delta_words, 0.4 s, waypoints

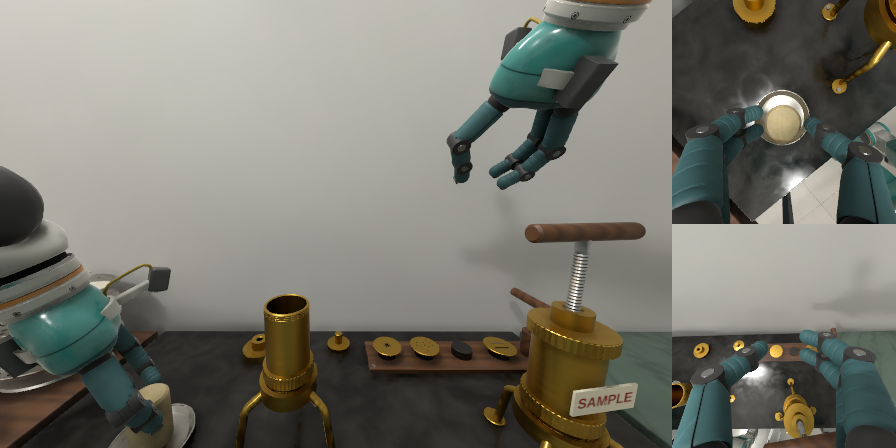R 192 -26 296, 0 72 69, 100 -1 2, 35, tips 0 -26 145, 12 25 147, -12 25 147. L -215 230 221, 25 94 25, 74 -2 -67, 45, tips 0 31 145, 12 -31 147, -12 -31 147. Camera 291, 0 14 99, 100 0 0

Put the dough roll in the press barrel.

R right 0 close 1t500500500i500500500m500500500 L right 1 down 4 away 1 tipaway 0 close 16t500491500i500509500m500509500
